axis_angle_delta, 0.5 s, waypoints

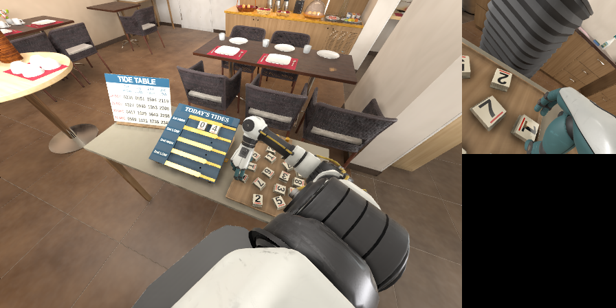R 318 -352 57, 0 0 -100, -34 94 0, 50, tips 15 14 124, 24 79 125, 7 80 125, -10 41 66, -21 39 59. Base. Head -40 50. Camera 63 -55 674, 47 -41 -78, -64 -77 2

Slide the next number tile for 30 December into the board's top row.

position: 0.1 0.1 -3.7; rotation: -0.33 0.43 0.84 0.8; gripper: 5.1; thumb: 0.0 0.0 0.0; index: 0.0 0.0 0.0; middle: 0.0 0.0 0.0; ring: 0.0 0.0 0.0; little: -0.1 0.0 0.0
base: 0.0 0.0 0.0
head: 0.1 -0.1
